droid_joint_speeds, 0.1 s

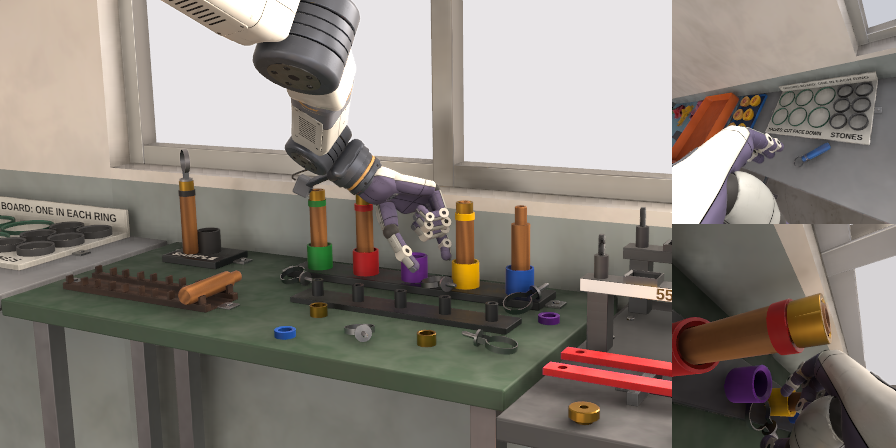R joints 24 57 -42 57 16 -72 67, 407 -712 854, -45 -28 -85, 42 -90 7, 29, tips 15 16 125, 15 77 125, 6 43 74, -10 40 66, -21 39 60. L joints 56 4 -45 93 17 -103 46, 610 -5 1147, 0 0 -100, -100 0 0, 96, tips 15 12 123, 21 -106 124, 4 -106 125, -13 -107 122, -28 -104 102. Torso joints 843. Base. Camera -955 -277 1220, 95 -21 -22, -23 -97 -3

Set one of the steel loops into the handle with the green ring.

[0.06, -0.15, -0.06, -0.26, -0.11, 0.08, -0.06, 0.70, 0.000, 0.000, 0.000, 0.000, 0.000, 0.000, 0.000, 0.000, 0.000, 0.000, 0.000, 0.000, 0.000, 0.000, 0.000, 0.00, 0.00, 0.00, 0.00, 0.00, 0.00, 0.00, 0.00, 0.000, 0.000, 0.000, 0.000, 0.000, 0.000, 0.000, 0.000, 0.000, 0.000, 0.000, 0.000, 0.000, 0.000, 0.000, 0.000, 0.000, 0.000, 0.00]
